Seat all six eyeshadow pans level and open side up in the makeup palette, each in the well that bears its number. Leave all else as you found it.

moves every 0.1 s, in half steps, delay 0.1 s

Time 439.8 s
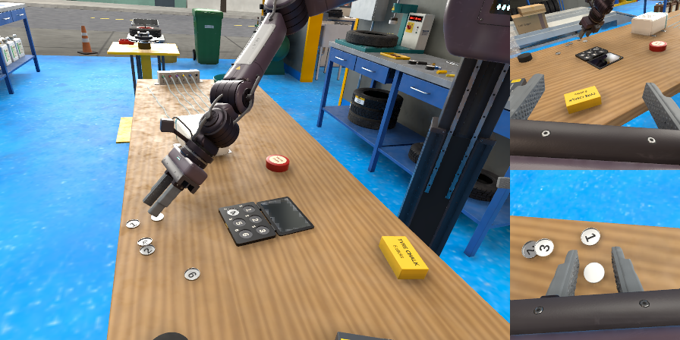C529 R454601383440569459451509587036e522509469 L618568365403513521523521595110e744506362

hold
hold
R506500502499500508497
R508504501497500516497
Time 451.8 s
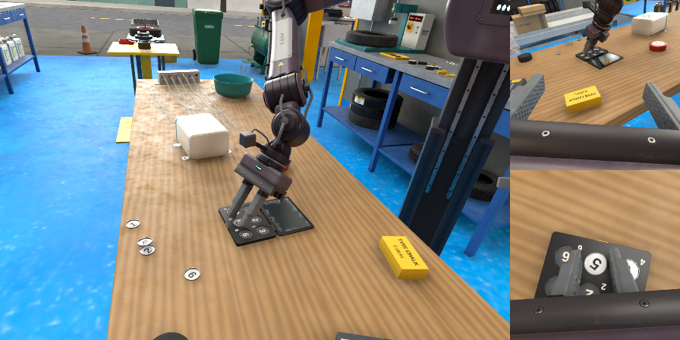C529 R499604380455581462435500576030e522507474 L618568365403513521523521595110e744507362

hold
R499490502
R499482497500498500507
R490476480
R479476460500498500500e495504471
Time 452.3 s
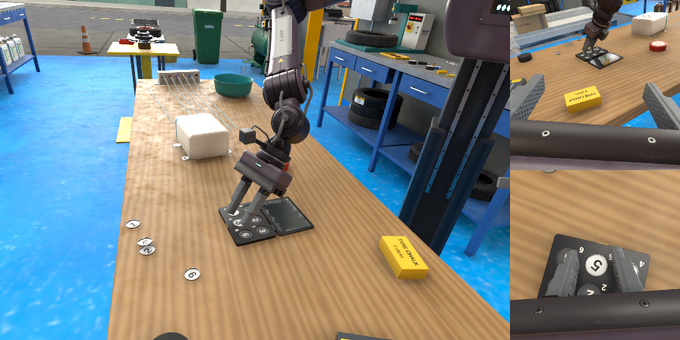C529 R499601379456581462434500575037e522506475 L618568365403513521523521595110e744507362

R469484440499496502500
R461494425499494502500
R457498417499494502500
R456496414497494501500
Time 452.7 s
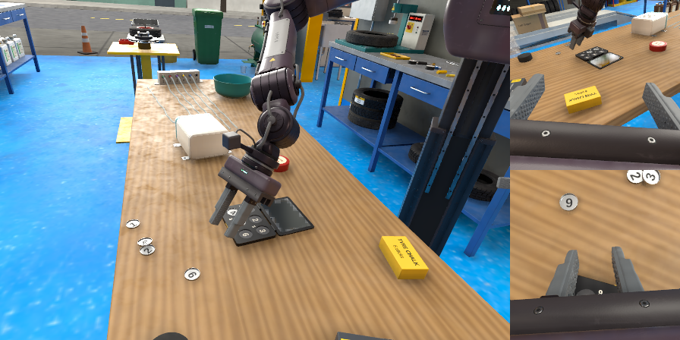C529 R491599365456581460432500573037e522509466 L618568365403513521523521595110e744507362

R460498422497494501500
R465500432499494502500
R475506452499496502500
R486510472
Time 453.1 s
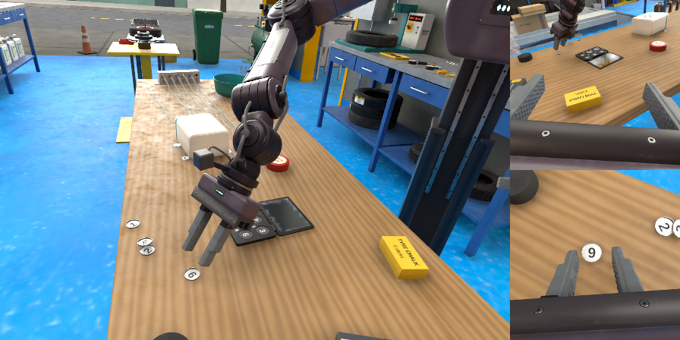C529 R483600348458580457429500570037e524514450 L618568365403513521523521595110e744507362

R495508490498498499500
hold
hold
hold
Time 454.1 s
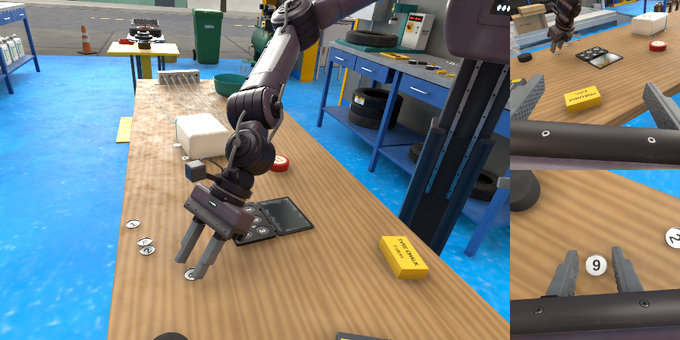C529 R481603345458580456428500569037e526516445 L618568365403513521523521595110e744507362

R502508501
hold
R501500503
R501498503499500502487
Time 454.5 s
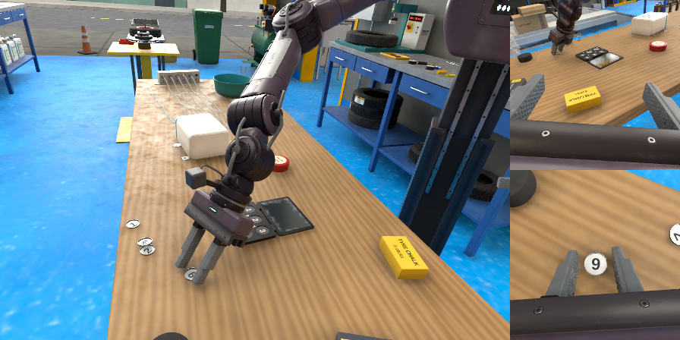C529 R481605345458580456428500569037e527517444 L618568365403513521523521595110e744507362

hold
R502498501500500500500
hold
hold
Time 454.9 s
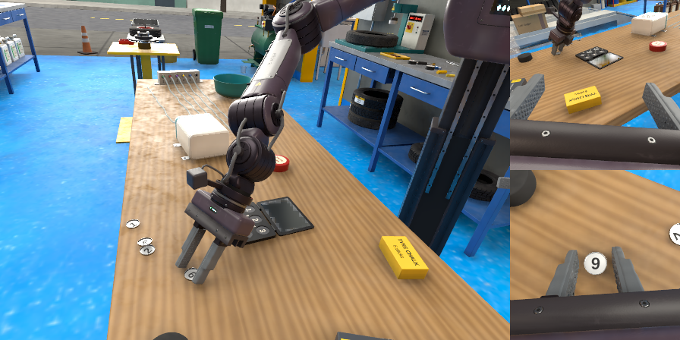C529 R481606345458579456428500569032e527517444 L618568365403513521523521595110e744507362

hold
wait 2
R506480508
R513466517
R531468540500502500500
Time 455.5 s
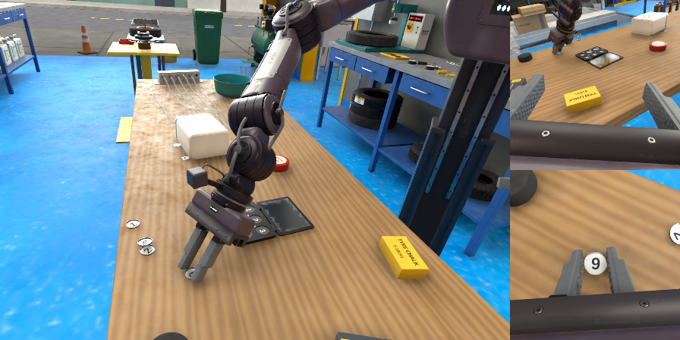C529 R482604346458580456428500569026e526517445 L618568364403513521523521595110e744507362

R550480560
R559490571
R562496575500502500500
R561502572
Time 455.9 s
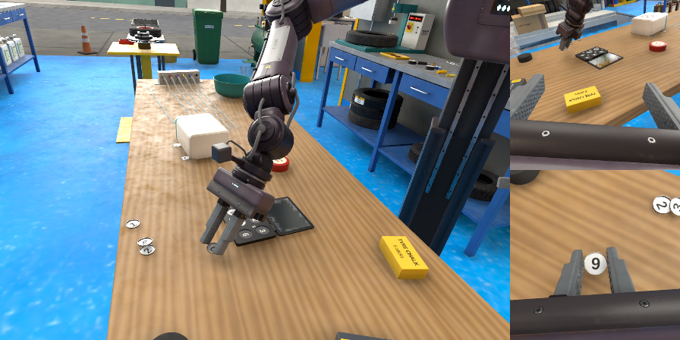C529 R491599357458579457429500570026e523513459 L618568365403513521523521595110e744507362

R554506561
R537512543
R521516526
R511512512
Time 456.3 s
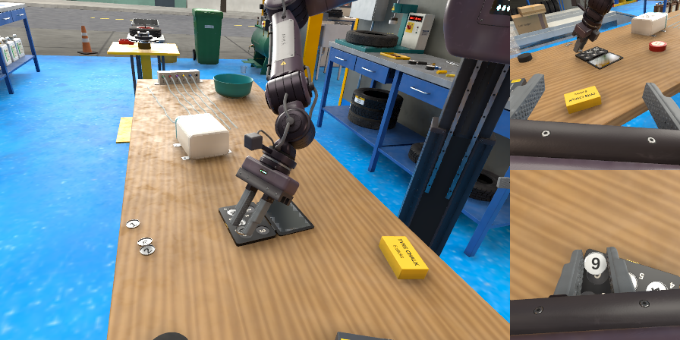C529 R502600370457579457429500571026e522509470 L618568365403513521523521595110e744507362

hold
hold
hold
R502502501
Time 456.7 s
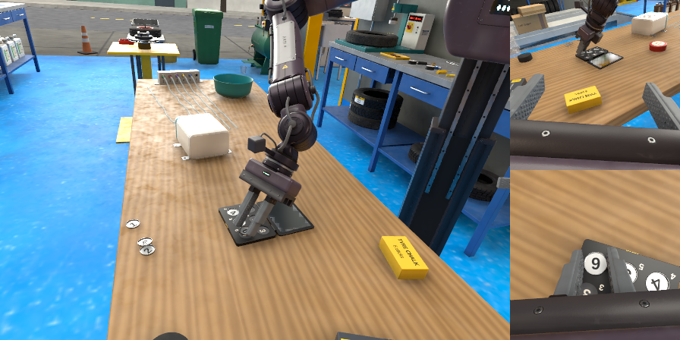C529 R503602371457580457429500571026e522509470 L618568365403513521523521595110e744507362

R502504501
R502506501
R502504501500500500504
hold
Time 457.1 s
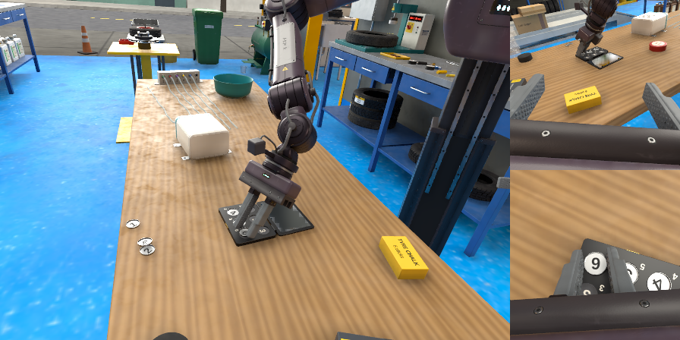C529 R503603371457580457429500571026e522510470 L618568365403513521523521595110e744507362

hold
R501498503
hold
hold
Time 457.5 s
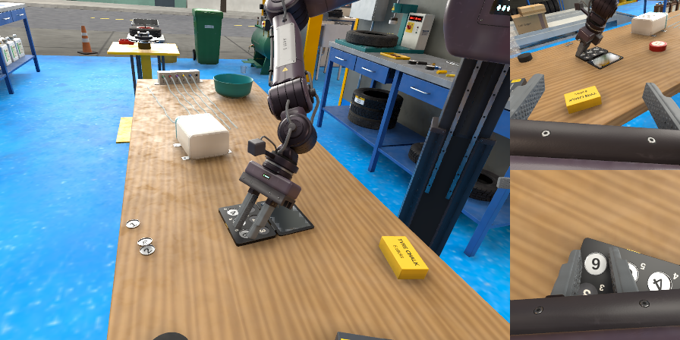C529 R503604371457580457429500571030e522510470 L618568365403513521523521595110e744507362

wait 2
R502490501
R497482501500502500507
R478478497498504499500
R456478494496504499500
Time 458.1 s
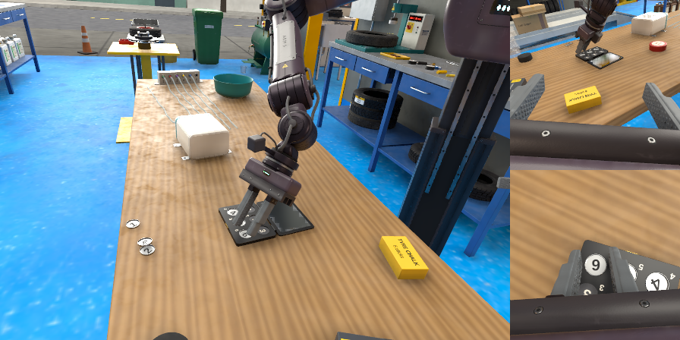C529 R502601371457580457430500571030e522509470 L618568365403513521523521595110e744507362

R433484491495506496500
R420492487493508496500
R412498486491508495500
R408496485491510495500
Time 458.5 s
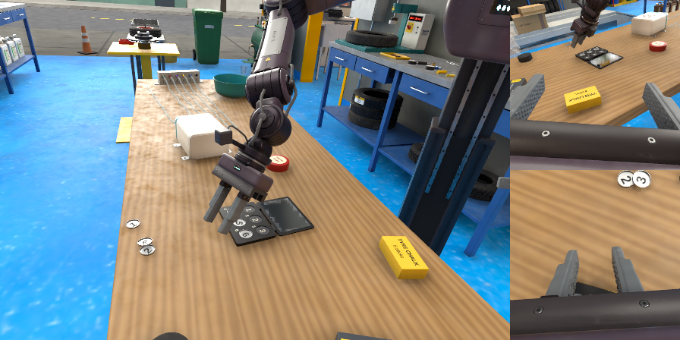C529 R487599369457579456434505575037e522508469 L618568365403513521523521595110e744507362

R408496485491510495500
R410498486490508497500
R416500488492508498500
R428500489494508498500
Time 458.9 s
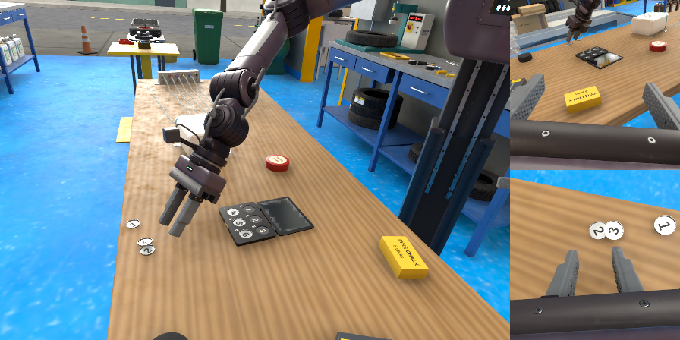C529 R466599365457577454439513578037e522511462 L618568365403513521523521595110e744507362

R450506492494506498500
R470510497496504499500
R488506498
hold
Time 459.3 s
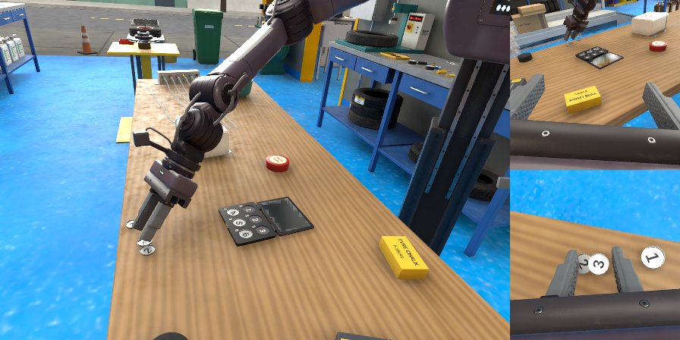C529 R456601363456577453443516580037e523513454 L618568365403513521523521595110e744507362

hold
hold
R501500503500500500495
R501502503
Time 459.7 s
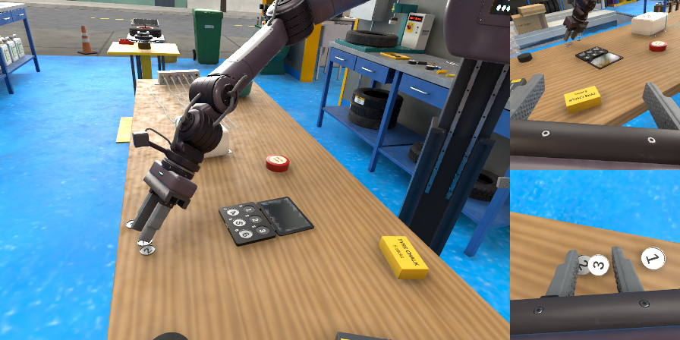C529 R456601363456577453442516580037e523514453 L618568365403513521523521595110e744507362

R501504503
R503508503499502502500
R504510501
R504510499
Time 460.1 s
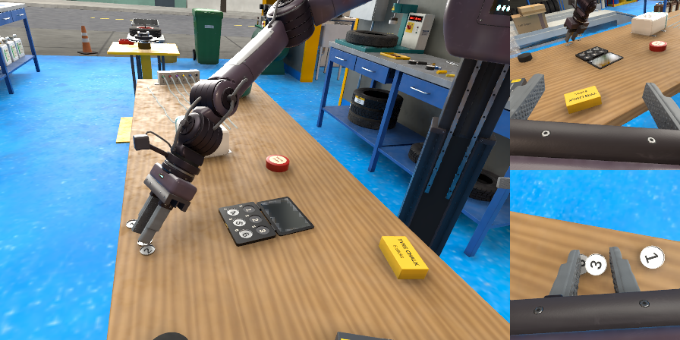C529 R456603363456576453443516581032e524514453 L618568365403513521523521595110e744507362

R502506501
R501504503
hold
hold
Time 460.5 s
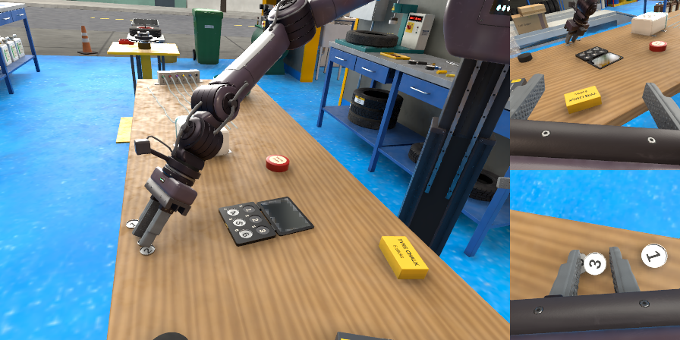C529 R456605363455576453443516581032e525515452 L618568365403513521523521595110e744507362

hold
R504498501500498500492
hold
hold
hold
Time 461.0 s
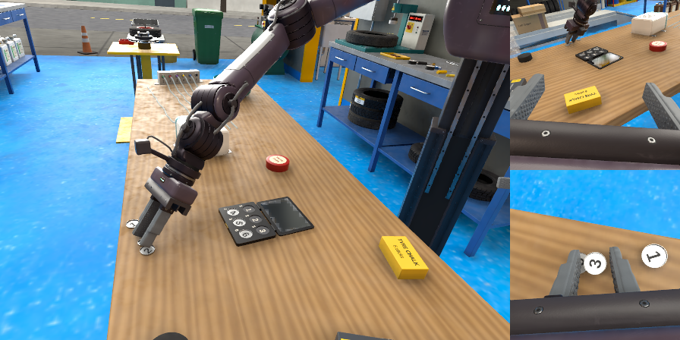C529 R456605363456576453442516580027e524515452 L618568365403513521523521595110e744507362

hold
hold
hold
hold
R501490503
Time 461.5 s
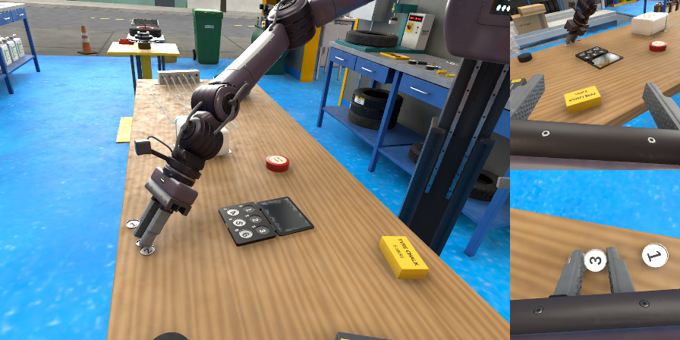C529 R456605363456576453442516580025e524515452 L618568365403513521523521595110e744507362

R503482503
R522474505502498501500
R543470510504496501500
R562478516503494503500
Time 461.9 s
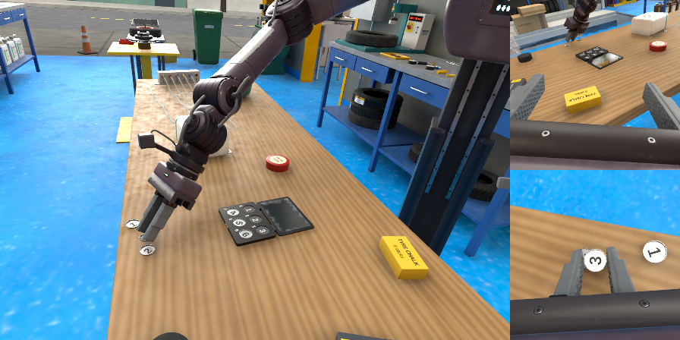C529 R459601364456577453441515580025e523514455 L618568365403513521523521595110e744507362

R580492519505492504500
R591498519505492504500
R593498519505492504500
R596500520507490504500
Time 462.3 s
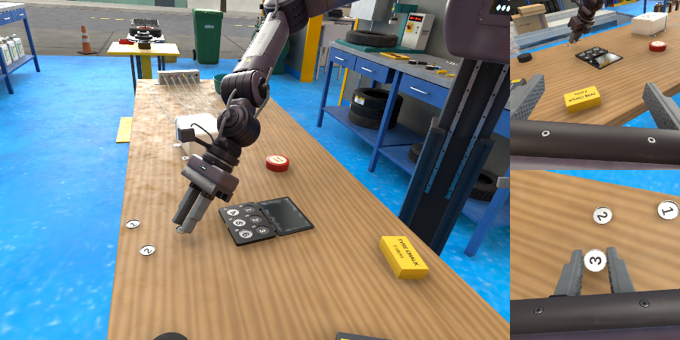C529 R476599368456577454437510577025e522510466 L618568365403513521523521595110e744507362

R596500520507490504500
R594500522507490504500
R592500521505492504500
R586502519505492504500
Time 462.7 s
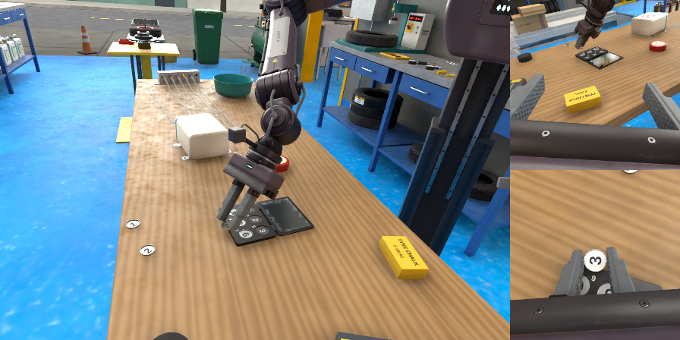C529 R497599372457578455431504572025e522507472 L618568365403513521523521595110e744507362

R577506516505492504500
R553512513504494501500
R531516508504496501500
R516510503
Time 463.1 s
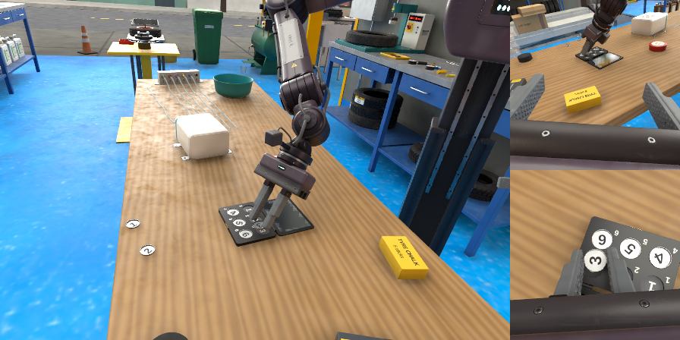C529 R511601376458579455428500569025e522508475 L618568365403513521523521595110e744507362

R504502501
hold
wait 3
R502502501
R502504501
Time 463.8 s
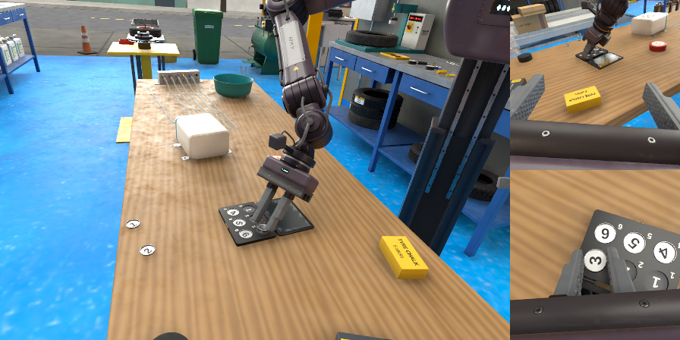C529 R512602376458579455427500569025e523509474 L618568365403513521523521595110e744507362

R503504503
R501502503500500500504
hold
hold
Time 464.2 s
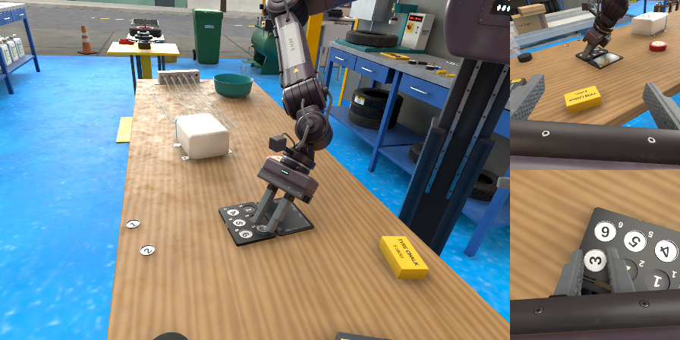C529 R512603376458579456427500569025e523509474 L618568365403513521523521595110e744507362

hold
hold
R502500501
hold
hold
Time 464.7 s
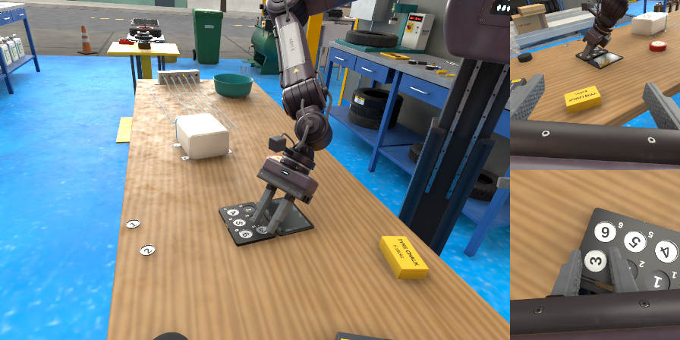C529 R512603376458579456427500569029e523509474 L618568365403513521523521595110e744507362

hold
R502490501
R498482499500500500507
R480476496500502500500
R459478489498504499500
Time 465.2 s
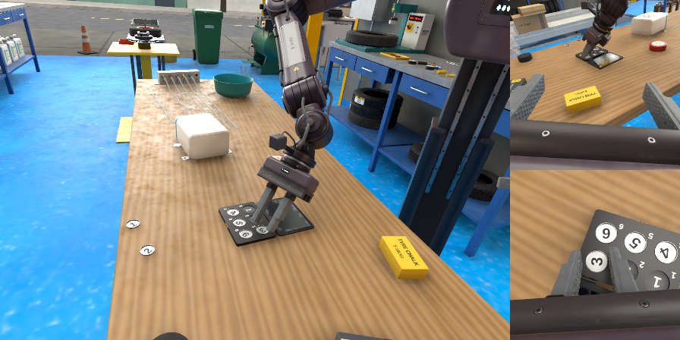C529 R512602375458579456427500568029e523508474 L618568365403513521523521595110e744507362

R438486482500506500500e495496482
R426494476500506500500e496502473
R418498474500508500500
R416498475500508500500
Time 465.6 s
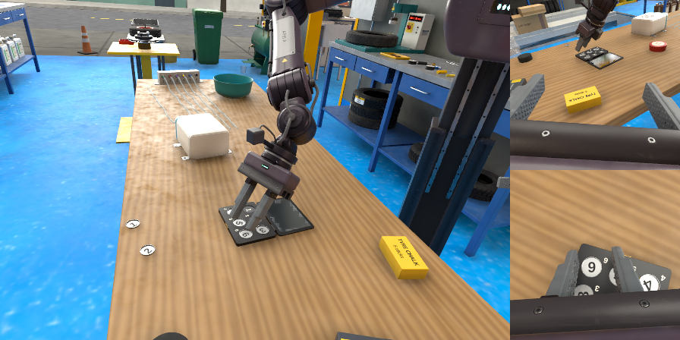C529 R499599371456579457430500571036e522507471 L618568365403513521523521595110e744507362

R414496474500508500500
R414496474499508502500
R416498475499508502500
R416498475500506500500
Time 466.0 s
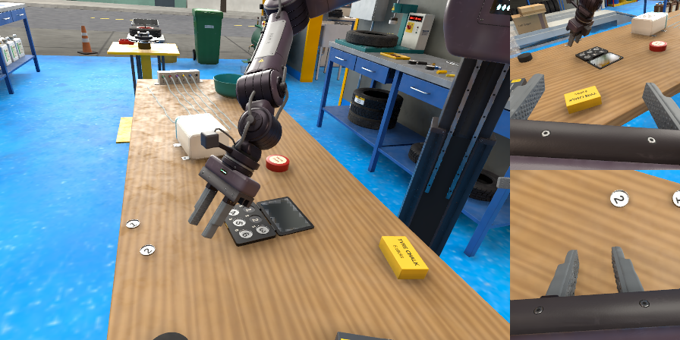C529 R480599365453579460435500576036e522510463 L618568365403513521523521595110e744506362

R421498477500506500500
R431500480500506500500
R452506487499506502500
R473510491499504502500
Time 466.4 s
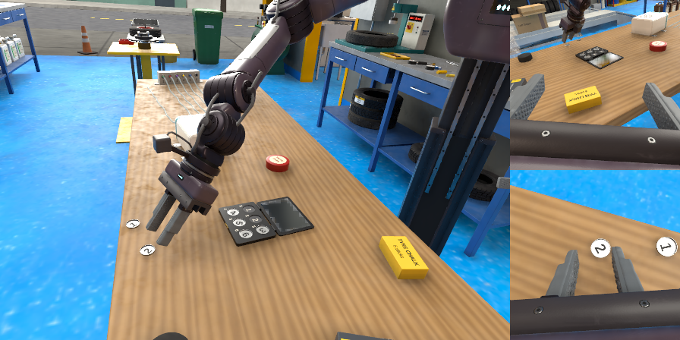C529 R462600360452579462438500579036e523513451 L618568365403513521523521595110e744506362

R490508499
hold
hold
hold
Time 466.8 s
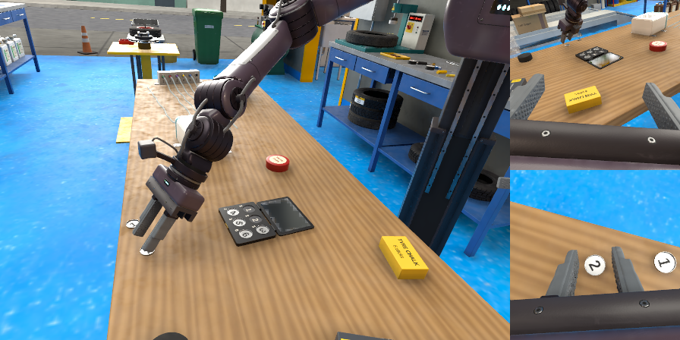C529 R458601359451579463440500580036e525514447 L618568365403513521523521595110e744506362

R503506499
R503514499
R503514499
R501512503
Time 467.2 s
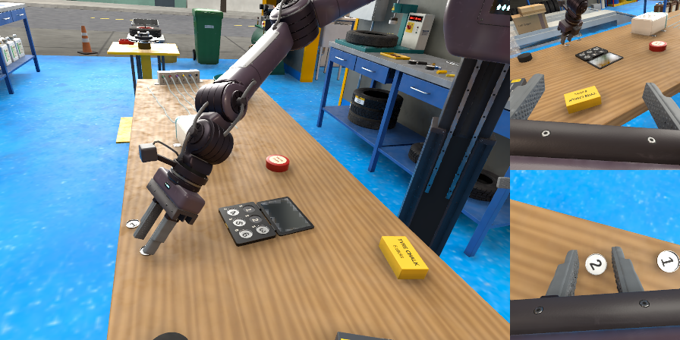C529 R459603358451579463440500580036e525515445 L618568365403513521523521595110e744506362

R503508503
hold
R501500503
R501498503500500500487
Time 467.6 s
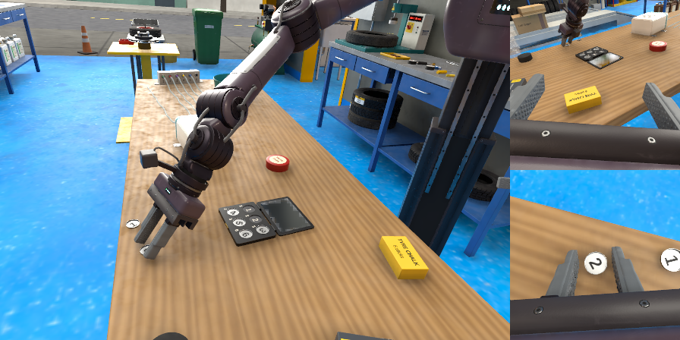C529 R459605358451579463440500580036e526516444 L618568365403513521523521595110e744506362

R502498501
hold
hold
hold
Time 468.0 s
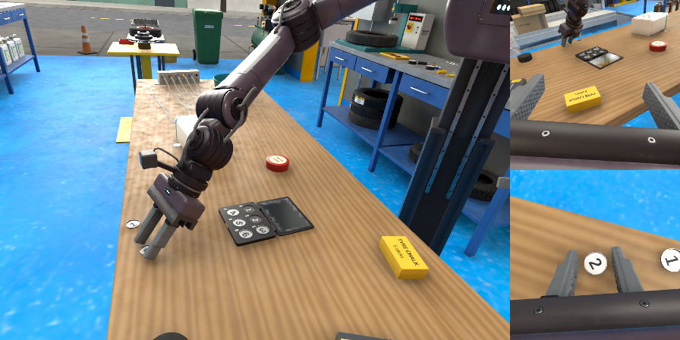C529 R459606358451579463440500580032e526516444 L618568365403513521523521595110e744506362

hold
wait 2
R509480505
R520464511500498500500
R543468524
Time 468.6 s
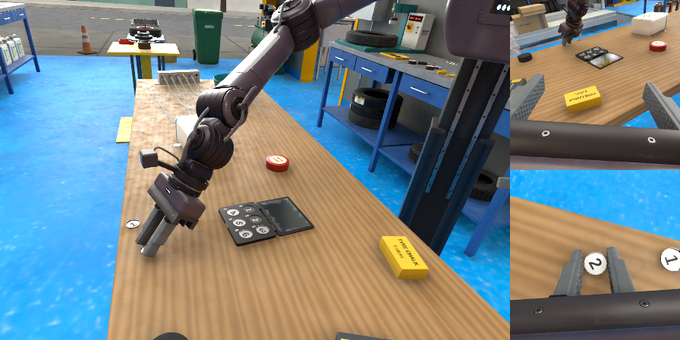C529 R459604358451579463440500580026e525515446 L618568364403513521523521595110e744506362

R566478536500496500500
R583488543500496500500
R588496545500496500500
R591502544500496500500
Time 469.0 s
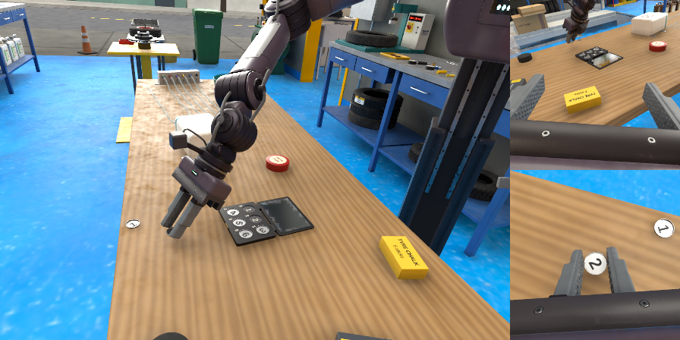C529 R472599365451579462438500578026e522511460 L618568365403513521523521595110e744506362

R589500543500496500500
R588500545500494500500
R588500545
R583502543500496500500
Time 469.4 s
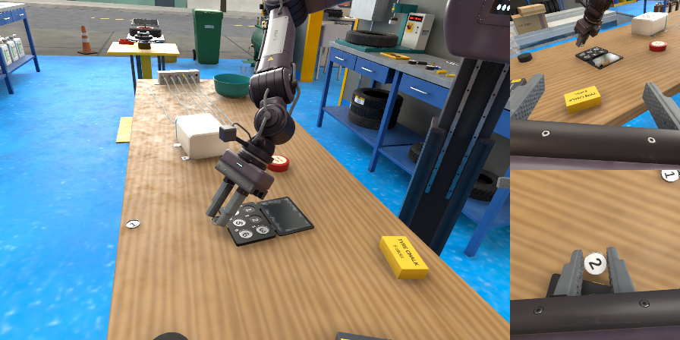C529 R491599375453579460435499576026e522507472 L618568365403513521523521595110e744507362

R571504535
R550512527500498500500
R529516516500498500500
R515512507
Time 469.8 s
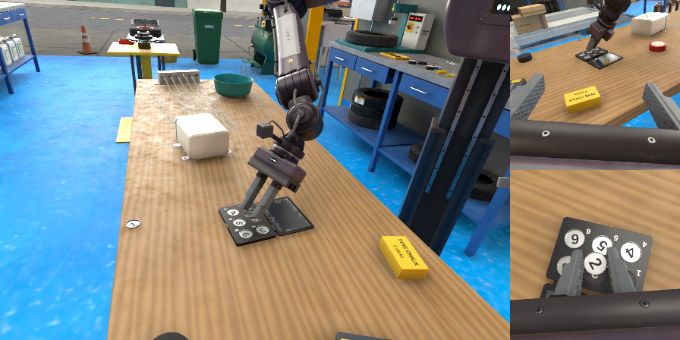C529 R506600383453578459433499575026e522504478 L618568365403513521523521595110e744507362

hold
hold
hold
R499502502
R499504502
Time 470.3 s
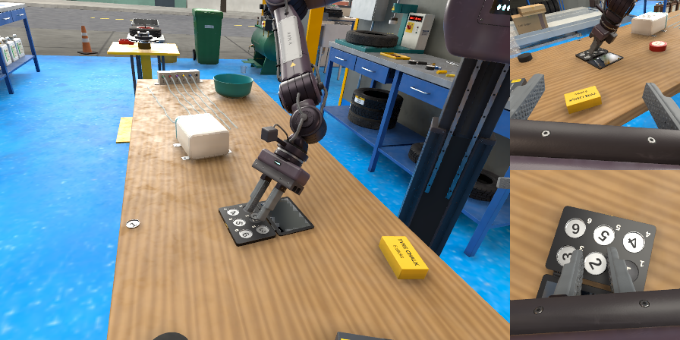C529 R508602384454579459433499574026e522505478 L618568365403513521523521595110e744507362

R501504503
R501504503498500499504
hold
hold
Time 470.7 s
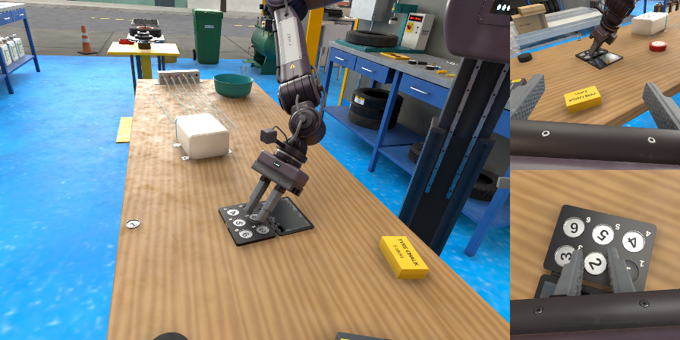C529 R508603384454579459433500574026e523505478 L618568365403513521523521595110e744507362

R502498501
hold
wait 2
R501490503
R497482501500500500507
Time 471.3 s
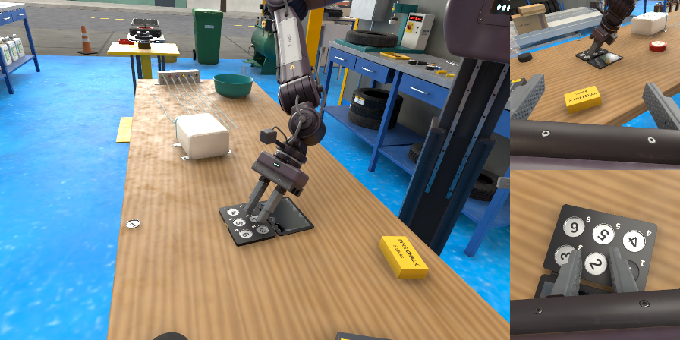C529 R508603384454579458433500574030e523506478 L618568365403513521523521595110e744507362

R477478499500502500500
R454478494500506500500
R429484492500508500500
R415494490500508500500
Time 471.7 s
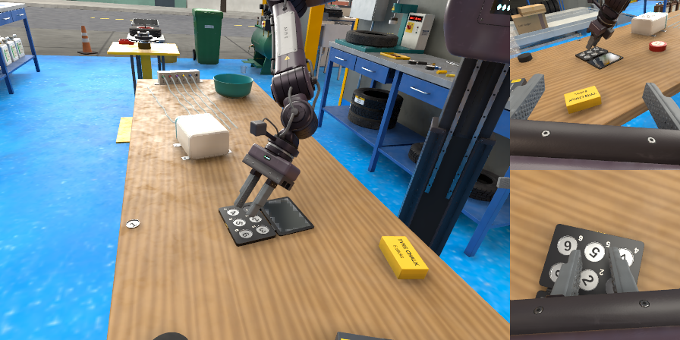C529 R501599383453578460435500576032e522503478 L618568365403513521523521595110e744507362

R407498489500508500500
R402498490500510500500
R400496491500510500500
R401496489500510500500
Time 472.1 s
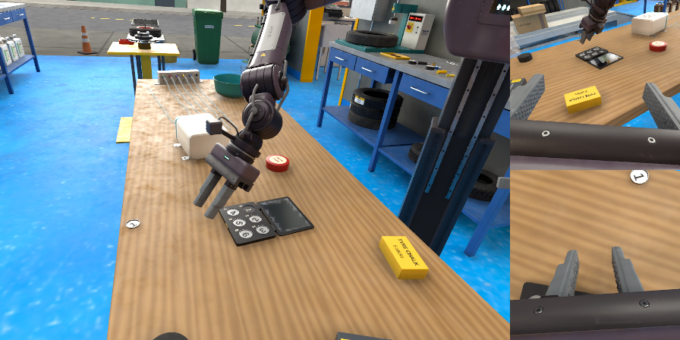C529 R479599380450579463441500580037e521505474 L618568365403513521523521595110e744507362

R401496489500510500500
R403498488499510502500
R411498490499510502500
R423500492500508500500
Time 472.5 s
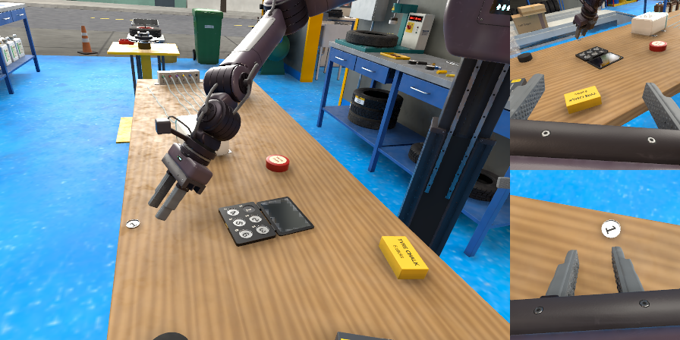C529 R457599377448579467447500585037e522509465 L618568365403513521523521595110e744506362

R445506495500506500500
R469512498499504502500
R487506500
hold
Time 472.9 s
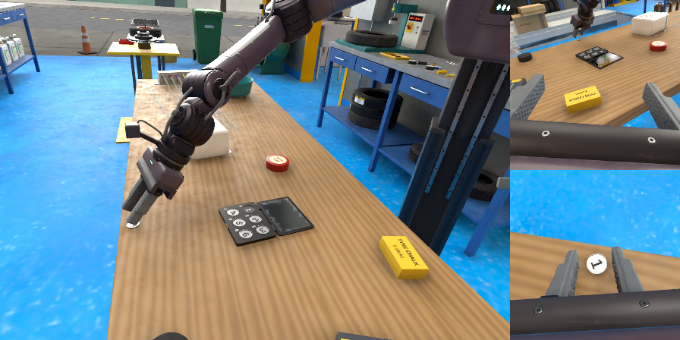C529 R446601376446579469450500587037e523512455 L618568365403513521523521595110e744506362

hold
hold
R502508501
R502516501
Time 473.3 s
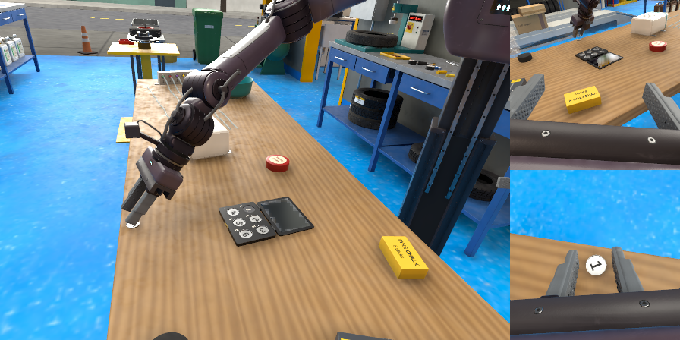C529 R446601376446578469450500587037e523512454 L618568365403513521523521595110e744506362

R504516501
R503512503
R504506501
R501502503
